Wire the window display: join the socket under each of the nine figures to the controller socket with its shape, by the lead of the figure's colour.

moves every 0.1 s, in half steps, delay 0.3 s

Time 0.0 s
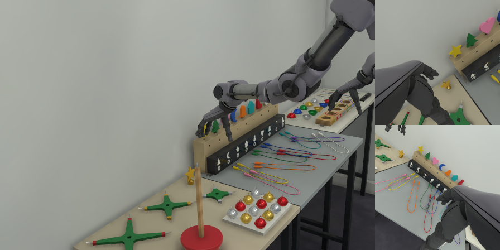C519 R651634643500600500422500562096t515488623i526605624m505606625r484606622l460602603e733551591 L518643614500600500578500438096t515512623i526395624m505394625r484394622l460398603e571572527

hold
Rm500498500
Rm500481499r501490501l500498501
Rm500456485r504458494l505476507
Rm500445462r505437467l511447495
Ri500499500m500459456r504449447l512440467
Rm500482469r501477457l507461453
Rr500496479l502489466
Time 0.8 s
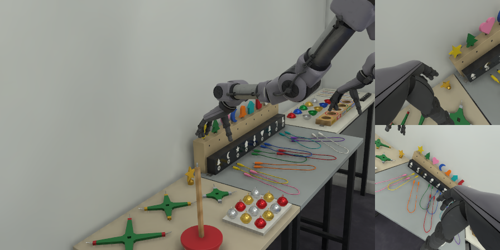C519 R651634643500600500422500563086t515488623i526605624m505573618r486577620l463587609e733551591 L518643614500600500578500438096t515512623i526395624m505394625r484394622l460398603e571572527

Ri500501500m500499493r500499493l499501485
Ri500499501r500500495l500501494
R496500502500504500500t500503501i499492501r500501496 L491492499
R493498503501510502500t500507501i499488501 L478482498498498501500
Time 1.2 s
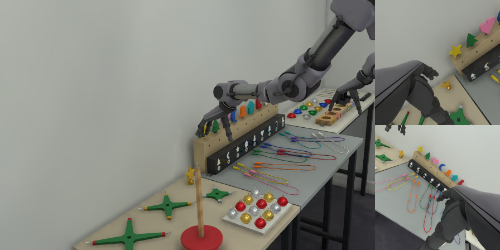C519 R651634643500600500422500563071t515488623i526604625m505544579r489539571l473537564e733551591 L518643614500600500578500438096t515512623i526395624m505394625r484394622l460398603e571572527

R485496506502516504500t500510501i499488500 L459464495497494503500
R480492510502524506500t500511500i499490495 L445450493495492504500
R477490512503530507500t500510498i499490491 L434438488493492505500
R475490513503534507500t500511493i499490487 L425426486493490505500
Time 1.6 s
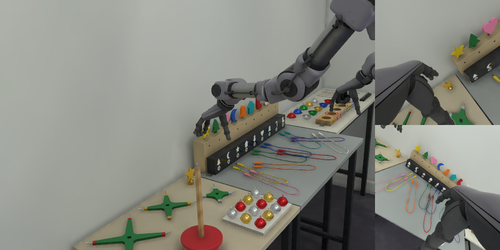C519 R650634643499600500425499566062t515493624i525595626m505543575r489540566l473537560e733552590 L515640614500600499579500438096t515512623i526395624m505394625r484394622l460398603e570571527

R478490514501536508500t500511489i499490489 L427420485493490503500
R478490514504536509500t500510486i499491493 L428414484493490503500
R479490513504536509500t500510490i499490497 L431412481493488505500
R480492510504536509500t500510495i499491499 L434410478495488504500
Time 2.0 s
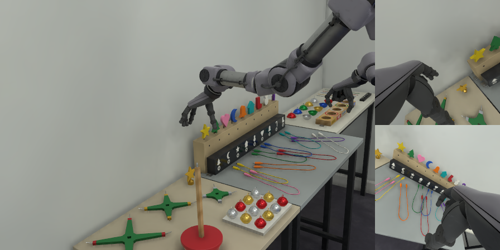C519 R645632646495600502441495581040t515507620i524580614m505543575r489540566l473537560e728560583 L501627611497600495583500444096t515512623i526395624m505394625r484394622l460398603e564568528

R483490511504536509500t500511499i499490500 L438408476495488504500
R485490511504536509500t500510500i499495500 L441406477494488502500
R489490509501536508500t500509500i499495500 L446404475496488502500
R489492509501536508500t500499499i500497498m500500499l500500499 L450402473496488502500
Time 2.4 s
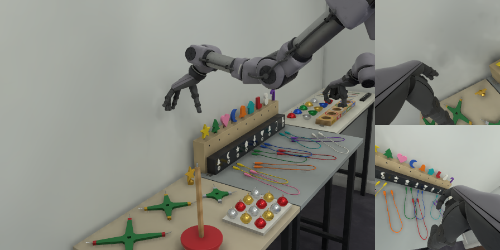C519 R641630649489599507464490593021t515520609i523568610m505543575r489540566l473537560e721569576 L487609607495599491587500451096t515512623i526395624m505394625r484394622l460398603e556562529

R490492508503536507500t501506496i499488494m500500497r500500498l500500498 L455402471496486502500
R492494506504536509500t500496500i500499500m500500499r500499500l500501500 L456400468498486501500
R493494505504536509500t500501501i500502502m500500501r500500501l500500501 L462400466498486501500
R493494505503538507500t499500502i500505503r500500501l500500501 L466398464498486501500
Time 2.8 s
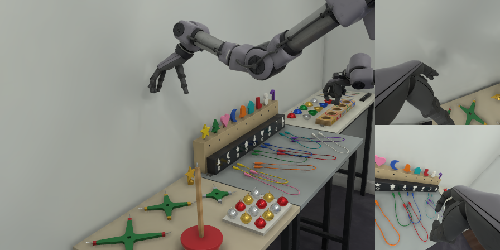C519 R638628651485598511490487599010t515528608i522561609m505543574r489540566l473537559e713577570 L476589601494599488591500458096t515512623i526395624m505394625r484394622l460398603e548556529

R493494505503538507500t501509497i500493497m500500499r500501499l500500499 L470396465498486501500
R493496503501536508500t500501500i500501500m500500501r500500499l500500499 L476398462500488500500
R496496502501536508500t500501500m500500501r500500501l500500501 L480398458502486499500
R494496502504536509500m500500501r500500501l500500501 L484396457502486499500
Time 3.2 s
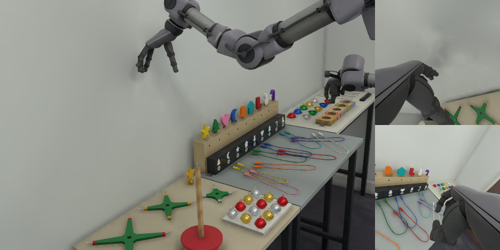C519 R636627652483597518517485597008t515529609i522561609m505543574r489540566l473537560e703582565 L469568594495599487595500468096t515512623i526395624m505394625r484394622l460398603e541548529

R494496502503536507500i500502501 L489402459502488499500
R494498502501536508500 L495408461501488497500
R494496502501536508500 L496418465501488497500
R494496502504536509500 L498432468501490497500
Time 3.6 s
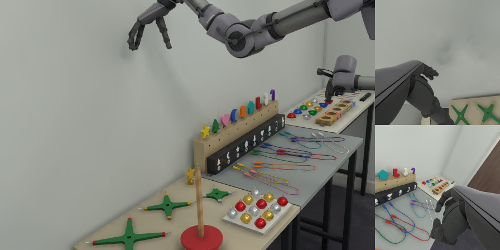C519 R635626653481595524542485589006t516532608i522561609m505543575r489540566l473538560e694586562 L465547586496599488597501477096t515512623i526395624m505394625r484394622l460398603e535540528

R493498503504538509500 L503448475502494499500
R492498501501536508500 L501464482502496499500
R491496504501536508500 L502478488
R491496504503536507500 L501486493
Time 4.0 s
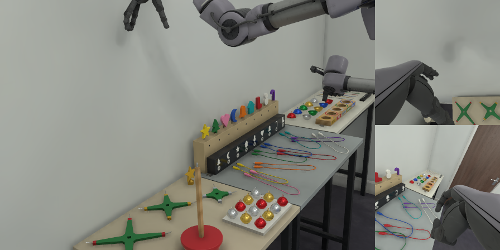C519 R634625654482594531565488575006t516532608i522562610m505543575r489540566l473538560e685589562 L465531579499599489599500484096t515512623i526395624m505394625r484394622l460398603e530532527

R489496505503538507500
R489494505502536510500
R488492507502536510500
R488492507501536508500
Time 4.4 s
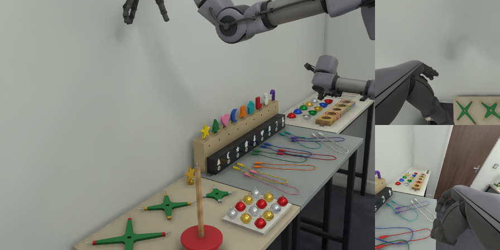C519 R632624655486592536583491555006t516532608i522562610m505543575r489540566l473538560e675591563 L465526576499599490599500486096t515512623i526395624m505394625r484394622l460398603e529530527

R486490508503534507500 L498500501500498500500
R486490508503532507500
R488490507500530506500
R490492506500524506500
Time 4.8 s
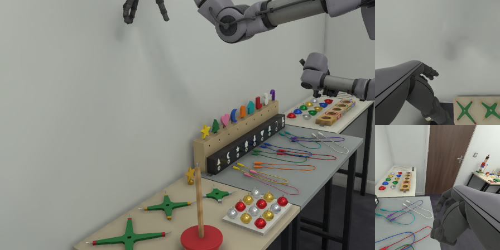C519 R630623656489591541595497532006t515532608i522562610m505543575r489540566l473538560e666592567 L465526576499599490599500486096t515512623i526395624m505394625r484394622l460398603e528529527

R493494503502518504500
R494494502501512502500 L502500499
R496496502501508502500
hold
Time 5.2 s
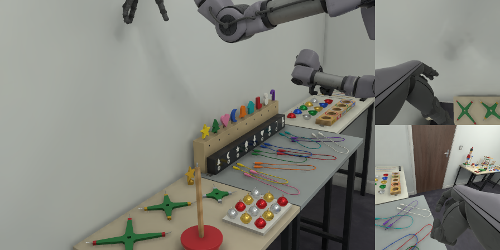C519 R628621658493589544599501513006t515532608i522562610m505543575r489540566l473538560e659591572 L465526576499599490599500487096t515512623i526395624m505394625r484394622l460398603e528529527

R500500500500502500500
hold
hold
R500500500
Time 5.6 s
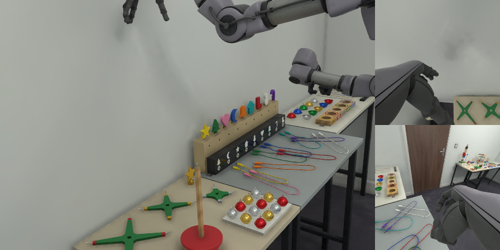C519 R627620658495589545600502508006t515532608i522562610m505543575r489540566l473538560e656591574 L465526576499599490599500487096t515512623i526395624m505394625r484394622l460398603e529529527

hold
R500502500 L500504500
R500510500e500510500 L500512500e500510500
R500524500e500524500 L500522500e500522500
R500534500e500538500 L500534500e498534501
R500544500e500544500 L500542500e500542500
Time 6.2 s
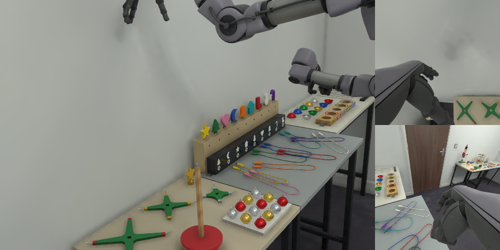C519 R627620658495589545600502508006t516532608i522562610m505543575r489540566l473538560e656591574 L465526576499599490599499487096t515512623i526395624m505394625r484394622l460398603e529529527

R500552500e500544500 L500552500e501550497
R500554500e502542499 L500554500e501550497
R500550500e500542500 L500550500e501548497
R500540500e500542500 L500540500e500540500
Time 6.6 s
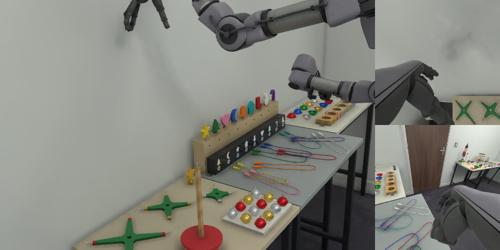C519 R627627658495589545600502508006t515532608i522562610m505543575r489540566l473538560e656597574 L465533576499599489599499487096t515512623i526395624m505394625r484394622l460398603e529536527

R500538500e500542500 L500538500e500540500
R500542500e500544500 L500544500e500544500
R502542499e500544500 L500542500e500542500
R500542500e500544500 L500542500e500542500
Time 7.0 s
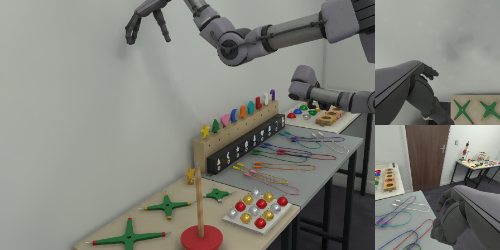C519 R627637658495589545600502508006t516532608i522562610m505543575r489540566l473538560e656606574 L465543576499599490599499487096t515512623i526395624m505394625r484394622l460398603e529546527

R500544500e500544500 L500542500e500542500
R500544500e500544500 L500544500e500544500
R500544500e500544500 L500544500e500544500
R500542500e498544501 L500544500e500542500
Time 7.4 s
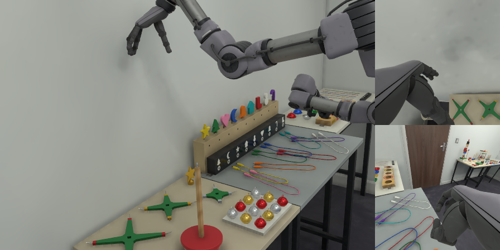C519 R627646658495589545600502508006t515532608i522562610m505543575r489540566l473538560e656615574 L465552576499599490599500487096t515512623i526395624m505394625r484394622l460398603e529555527

R500542500e498544501 L500542500e500542500
R500542500e498544501 L500540500e500540500
R500544500e500544500 L500542500e500542500
R500544500e500544500 L500544500e500544500
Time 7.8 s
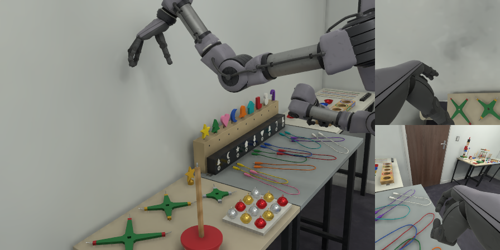C519 R627655658495589545600502508006t515532608i522562610m505543575r489540566l473538560e656624574 L465562576499599490599499487096t515512623i526395624m505394625r484394622l460398603e529564527

R500542500e498544501 L500544500e500544500
R500538500e499544503 L500538500e498540501
R500526500e499538503 L500526500e498530501
R500514500e499524503 L500514500
